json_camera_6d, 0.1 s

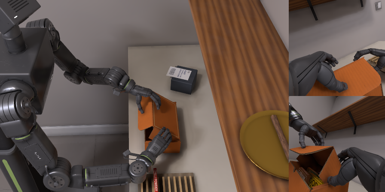R 64 164 1411, 24 -25 94, 58 -73 -35, 53, tips 12 9 104, 18 75 106, 3 73 105, -10 69 102, -23 70 91. L 24 55 1442, 33 89 30, -93 27 24, 58, tips 13 -4 105, 18 -75 105, 4 -75 105, -11 -74 102, -23 -74 91. Base. Camera 1230, -1 -71 -71
{"right": {"position": [0.064, 0.164, 1.411], "rotation": [-0.776, -0.630, 0.029, 0.584, -0.734, -0.347], "gripper": 0.053, "thumb": [0.012, 0.009, 0.104], "index": [0.018, 0.075, 0.106], "middle": [0.003, 0.073, 0.105], "ring": [-0.010, 0.069, 0.102], "little": [-0.023, 0.070, 0.091]}, "left": {"position": [0.024, 0.055, 1.442], "rotation": [-0.135, 0.364, -0.921, -0.933, 0.266, 0.242], "gripper": 0.058, "thumb": [0.013, -0.004, 0.105], "index": [0.018, -0.075, 0.105], "middle": [0.004, -0.075, 0.105], "ring": [-0.011, -0.074, 0.102], "little": [-0.023, -0.074, 0.091]}, "base": [0.000, 0.000, 0.000]}

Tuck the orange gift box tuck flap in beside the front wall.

{"right": {"position": [0.063, 0.165, 1.412], "rotation": [-0.775, -0.631, 0.029, 0.585, -0.734, -0.346], "gripper": 0.056, "thumb": [0.012, 0.005, 0.104], "index": [0.018, 0.074, 0.106], "middle": [0.003, 0.072, 0.105], "ring": [-0.010, 0.069, 0.102], "little": [-0.023, 0.070, 0.092]}, "left": {"position": [0.033, 0.065, 1.454], "rotation": [-0.152, 0.369, -0.917, -0.917, 0.294, 0.270], "gripper": 0.058, "thumb": [0.012, -0.004, 0.104], "index": [0.018, -0.074, 0.106], "middle": [0.004, -0.075, 0.105], "ring": [-0.011, -0.075, 0.102], "little": [-0.023, -0.074, 0.091]}, "base": [0.000, 0.000, 0.001]}
